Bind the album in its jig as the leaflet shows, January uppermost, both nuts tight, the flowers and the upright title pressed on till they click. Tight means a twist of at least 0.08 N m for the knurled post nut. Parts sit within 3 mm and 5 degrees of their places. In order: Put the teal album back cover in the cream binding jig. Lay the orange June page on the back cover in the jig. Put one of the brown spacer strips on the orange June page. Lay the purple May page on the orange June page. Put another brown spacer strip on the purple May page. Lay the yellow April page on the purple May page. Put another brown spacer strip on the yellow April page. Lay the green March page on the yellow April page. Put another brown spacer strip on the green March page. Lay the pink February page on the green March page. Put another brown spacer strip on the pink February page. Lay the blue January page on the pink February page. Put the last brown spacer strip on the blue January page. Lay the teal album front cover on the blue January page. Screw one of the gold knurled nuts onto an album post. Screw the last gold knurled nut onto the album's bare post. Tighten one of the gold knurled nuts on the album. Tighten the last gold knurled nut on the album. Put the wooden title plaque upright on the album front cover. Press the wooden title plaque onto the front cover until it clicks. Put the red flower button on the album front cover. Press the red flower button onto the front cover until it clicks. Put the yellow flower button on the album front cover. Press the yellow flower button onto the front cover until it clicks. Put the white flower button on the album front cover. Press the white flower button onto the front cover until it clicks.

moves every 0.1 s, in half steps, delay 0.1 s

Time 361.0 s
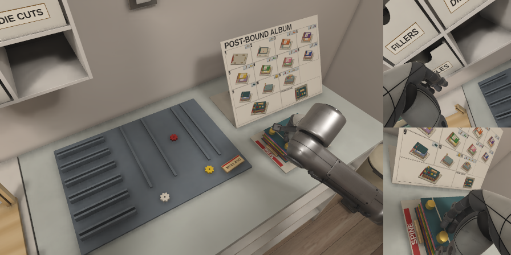C548 R577657376500600500528501596031t515527634i526574635m507574635r489543571e632643301 L419578316500600500566500425103t509510633i525388635m507387635r489387631e421553212

R502478500
R502486500
R502492500
hold
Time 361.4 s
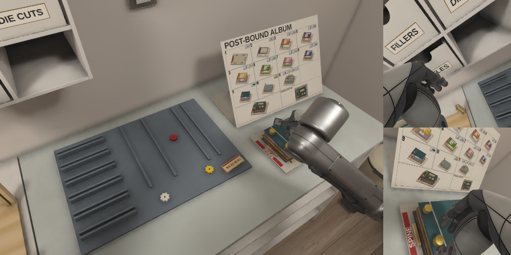C548 R577653376500600499528501596031t515527634i526574635m507574635r489543571e631642303 L418578316500600500566500425103t509510633i525388635m507387635r489387631e421553212

hold
R502500498
hold
hold
R502500500
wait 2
R502492498
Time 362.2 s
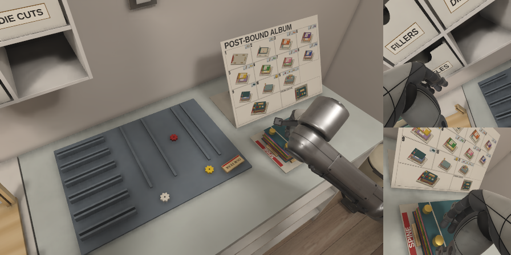C548 R577652376500600499528501596031t515527634i526574635m507574635r489543571e631642303 L418578316500600500566500425103t509510633i525388635m507387635r489387631e421553212

R502486498
R500484500
R502486500
R502490500
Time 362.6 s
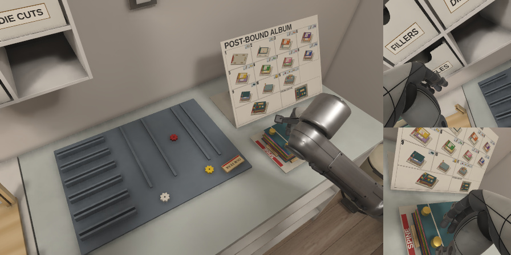C548 R577650376500600499528501596031t515527634i526574635m507574635r489543571e630642304 L418578316500600500566500425103t509510633i525388635m507387635r489387631e421553212

hold
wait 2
Rt500499501i500502501
Rt498491502i498511503m499491494
Rt496479502i496524502m499477476
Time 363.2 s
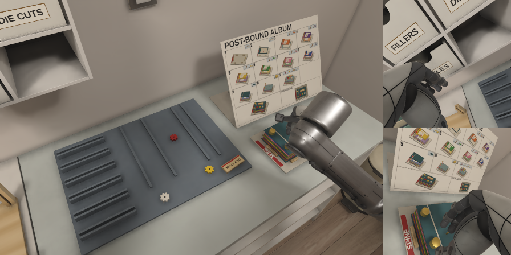C548 R577649376500600499528501596033t514526635i526576636m507574635r489543571e630642304 L418578316500600500566500425103t509510633i525388635m507387635r489387631e421553212

Rt495470499i493530498m499475459
Rt496473497i495525496m498486458
Rm500496475
Ri496505498m502499488
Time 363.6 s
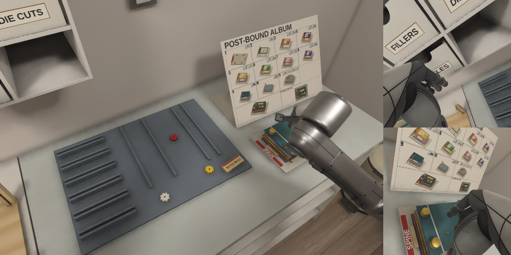C548 R577649376500600499528501596069t509493634i520610635m505547588r489543571e630642304 L418578316500600500566500425103t509510633i525388635m507387635r489387631e421553212

Rm501500495
hold
hold
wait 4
R492500498502494502500t501503501i500495502
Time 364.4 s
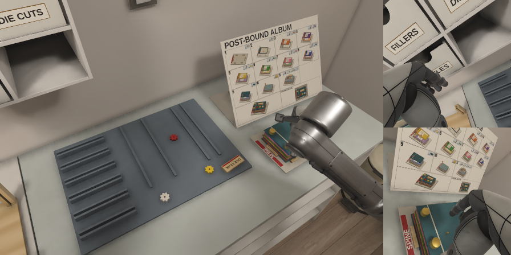C548 R577649376500600499528501596074t509490633i516612634m506547581r489543571e630642304 L418578316500600500566500425103t509510633i525388635m507387635r489387631e421553212

R482500501506488502500t501507501i500490502
R470500504508478504500t502509501i500488501
R456502504512468505500t502510500i500489500e524492507
R444504505515460509500t502509500i500491498e531490510
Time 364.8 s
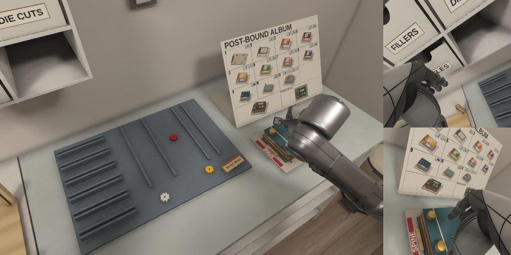C548 R573649377498600503519498598061t510497634i516601636m506547581r489543571e631642304 L418578316500600500566500425103t509510633i525388635m507387635r489387631e421553212

R436506506517454509500t502509497i500491494
R434508502514452507500t502510494i500491491
R432514496508450506500t503510491i500491490
R429524484502452500500t502509491i500491494
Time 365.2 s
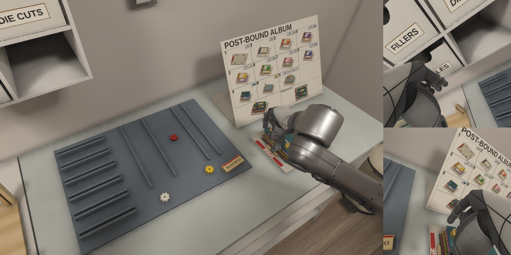C548 R559651378492599512487487598041t512510631i517588630m506547581r489543571e637640307 L419578316500600500566500425103t509510633i525388635m507387635r489387631e421553212

R428534474496454494500t502509494i500496497
R432538466491458488500t500502497i500497499e484490543
R442538463489464487500t500500499e476490543
R454532470489472489500t500499500i500499500
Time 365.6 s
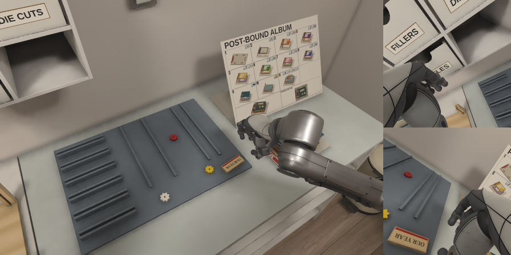C548 R543658373494600507454491588027t515520622i517580623m506547581r489543571e636638315 L418578316500600500566500425103t509510633i525388635m507387635r489387631e421553212

R467522478492480492500t500502500
R481512485496488496500t500501501i500498500
R494504492498494498500t500507499i501492498m500500498r500501499
R500502496t500502500i500500501m500499500r500500501
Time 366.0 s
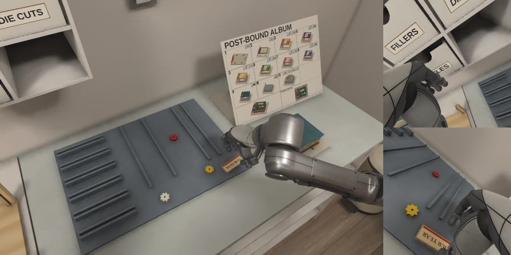C548 R535664368500600501440499580026t515520622i517578623m506547581r489543571e631637320 L418578316500600500566500425103t509510633i525388635m507387635r489387631e421553212

Rt500501500r500500501
Rm500500501
Ri500501500
hold
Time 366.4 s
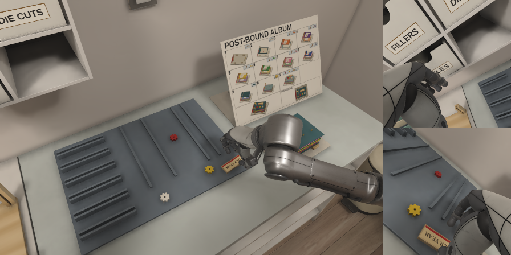C548 R535664368501600500439500580024t515523622i517578624m506547580r489543571e631637320 L418578316500600500566500425103t509510633i525388635m507387635r489387631e421553212

hold
hold
hold
R502496500
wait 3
R500502500
R500506498
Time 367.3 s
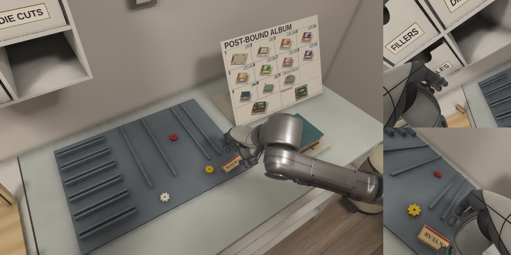C548 R535664368501600500439500580024t515522622i517578624m506547580r489543571e631637320 L418578316500600500566500425103t509510633i525388635m507387635r489387631e421553212

R502510498
R502514498
R502516498498498502500
R502518498
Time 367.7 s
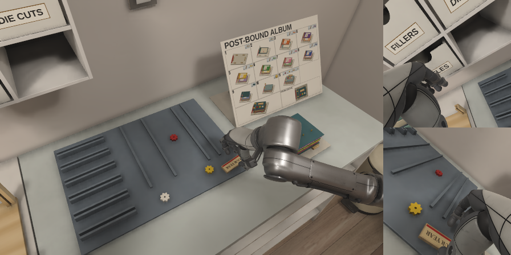C548 R535666368501600500439500580024t515522622i517578624m506547580r489543571e631637319 L418578316500600500566500425103t509510633i525388635m507387635r489387631e421553212

R502518500
R502518500
R502514498
R500510498
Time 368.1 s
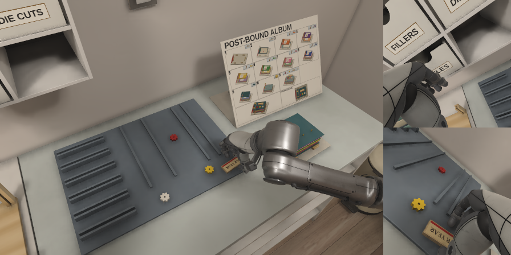C548 R535670368500600500439500579024t515522622i517578624m506547580r489543571e632637318 L418578316500600500566500425103t509510633i525388635m507387635r489387631e421553212

R500508500
R502504500
Ri500501500
hold
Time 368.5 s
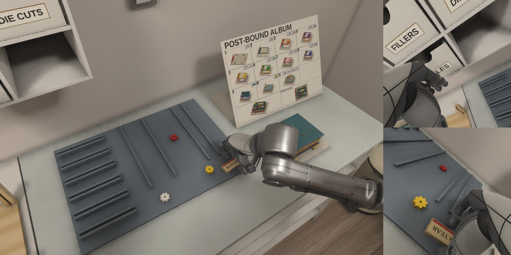C548 R535672368500600500439500579024t515523622i517578623m506547580r489543571e632638317 L418578316500600500566500425103t509510633i525388635m507387635r489387631e421553212

Rt500504500i500497501
Rt501505500i500496501
Rt501505500
Rt501505500i501495500
Rt501505500i501495500
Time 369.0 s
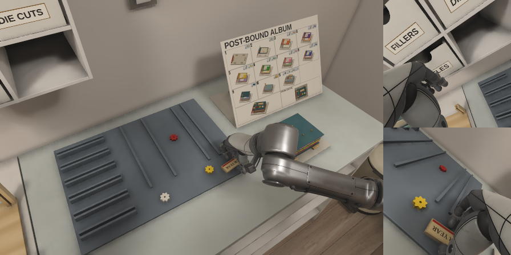C548 R535672368500600500439500579018t516527622i517576624m506547580r489543571e632638317 L418578316500600500566500425103t509510633i525388635m507387635r489387631e421553212

Rt501505500i501495500
Rt501505500i500495500
Rt500502499i500498499m500500499r500500499
Ri500497499m500500497r500500497
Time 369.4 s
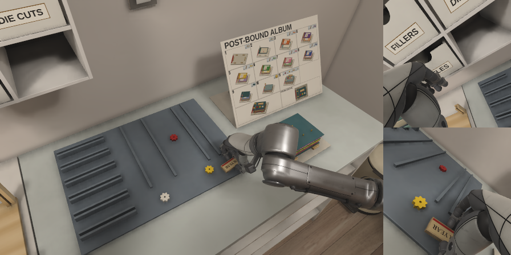C548 R535672368500600500439500579012t516531623i518572624m506547580r489543571e632638317 L418578316500600500566500425103t509510633i525388635m507387635r489387631e421553212

R502500498m500500496
R502496498t500503500r500500497
R502492498m500500497r500501497
R502484500
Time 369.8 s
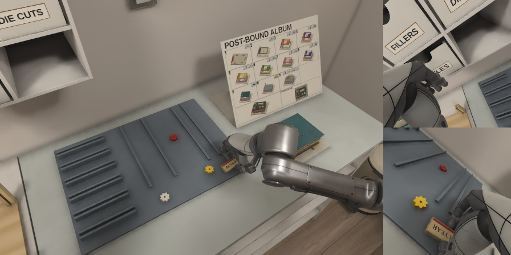C548 R535672368500600500439500579012t516531622i518572623m507547576r489543568e632638317 L418578316500600500566500425103t509510633i525388635m507387635r489387631e421553212

R502476500
R502472500
R502466500
R502468500
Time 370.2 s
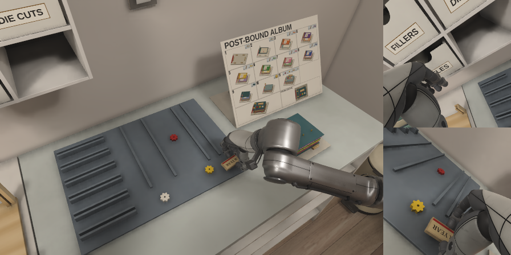C548 R535667368500600500439500579012t516531623i518572623m507547575r489544566e632637319 L418578316500600500566500425103t509510633i525388635m507387635r489387631e421553212

R502476498
R502486498
hold
hold
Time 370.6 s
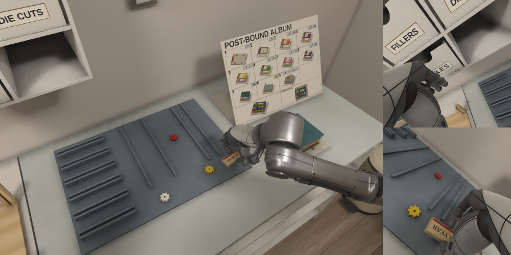C548 R535662368500600500439500579012t516531623i518572623m507547575r489544566e631637320 L418578316500600500566500425103t509510633i525388635m507387635r489387631e421553212

hold
R504496502502494498500
R506492504504486498500
R510484505506476496500
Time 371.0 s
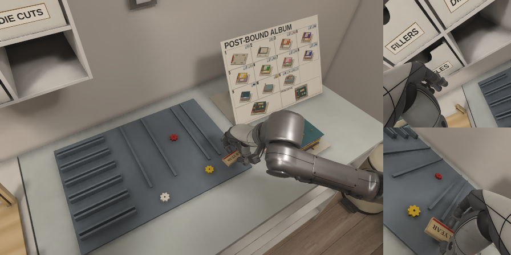C548 R535662368501600501436500577012t516531623i518572623m507547575r489544566e631636321 L418578316500600500566500425103t509510633i525388635m507387635r489387631e421553212

R514480507510468493500e534468544
R519474509512458493500
R523472511512452491500
R523470511512450491500
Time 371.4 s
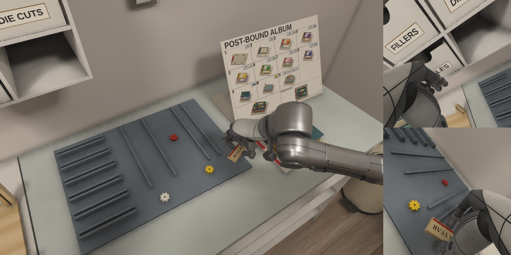C548 R539657370505599509418499557012t516531623i518572623m507547575r489544566e639630329 L418578316500600500566500425103t509510633i525388635m507387635r489387631e421553212

R523470511512448491500
R523470511512448491500
R523470511512448491500
R523470511512448491500
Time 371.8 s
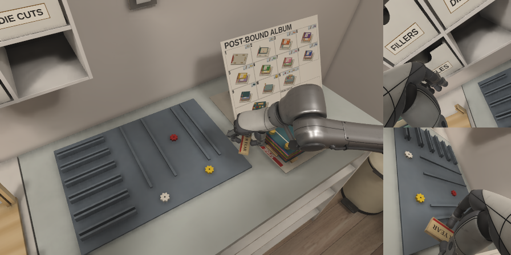C548 R543651373506597521402501521012t516531623i518572623m507547575r489544566e649616342 L419578316500600500566500425103t509510633i525388635m507387635r489387631e421553212

R523470511512450491500
R525470511511450489500
R525470513511448489500t500503498m500500499r500500499
R525472513512448491500
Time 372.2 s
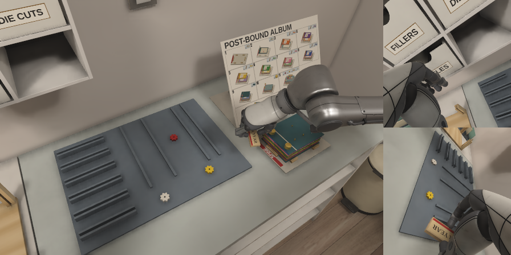C548 R548645376503594533402509483012t516531623i518572623m507547574r489544566e656598352 L419578317500600500566500425103t509510633i525388635m507387635r489387631e421553212

R525472513512450491500t499503499
R527476513507448490500
R529484514503448490500
R533496518499450488500
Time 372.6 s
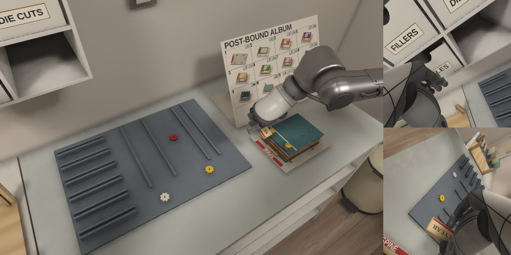C548 R553640380495591540417519448012t517531622i518572623m507547574r489544565e660579360 L419578317500600500566500425103t509510633i525388635m507387635r489387631e421553212

R537504520495450488500
R539510522491448486500
R537514522489448487500t499503499
R537516522487448487500t499503499
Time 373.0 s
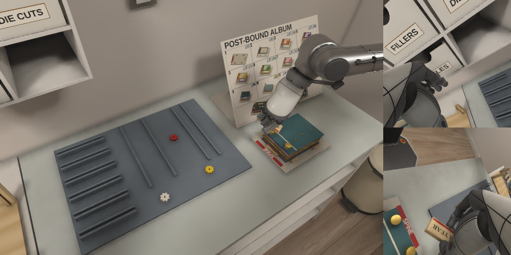C548 R561642384489593534445523420012t517531622i518572623m507547574r489544565e659567364 L419578317500600500566500425103t509510633i525388635m507387635r489387631e421553212

R539516522487450485500t499503499i501497499
R539516522489450485500t499503499
R537516522489448485500t499503499
R537516522489448485500t499503499
